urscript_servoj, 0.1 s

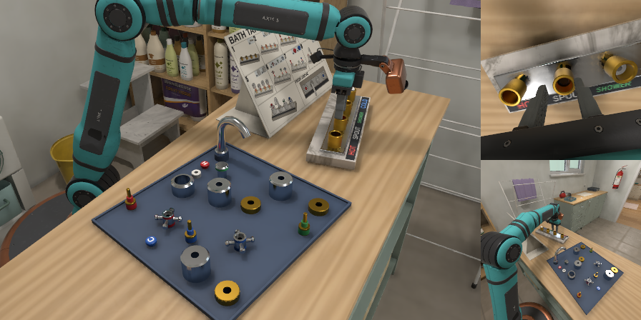R joints 4 15 83 0 82 15, 809 -55 94, 0 0 -100, 33 95 0, 38. Base. Camera 567 -1078 652, -2 82 -58, 100 2 -1
servoj([0.0741, 0.2616, 1.4460, 0.0035, 1.4332, 0.2574])
rq_move(166)
set_base([0.000, 0.000, 0.0000])

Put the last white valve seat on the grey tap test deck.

servoj([0.1122, 0.1797, 1.5006, 0.0039, 1.4615, 0.3153])
